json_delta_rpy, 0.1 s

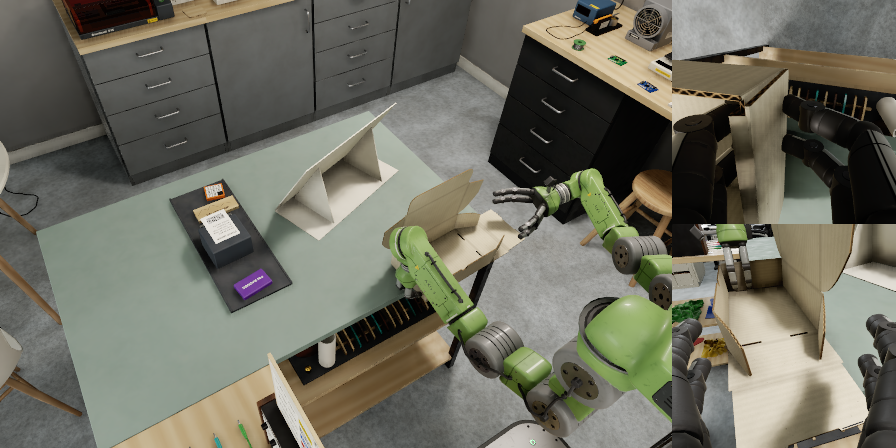R 592 -196 959, 23 95 -23, 97 -23 0, 126, tips 18 -73 147, 18 73 147, -18 73 147, -18 -74 146. L 557 162 880, 1 -26 -97, -4 97 -26, 3, tips 18 4 142, 18 -15 144, -18 -15 144, -18 4 142. Base. Camera -27 791 2075, 57 -35 -75, -51 -86 1

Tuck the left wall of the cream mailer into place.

{"right": {"position": {"x": -1.3, "y": 2.9, "z": 4.4}, "rotation": {"roll": -1.3, "pitch": -3.0, "yaw": 2.5}, "grip": 0.97}, "left": {"grip": 0.00}}
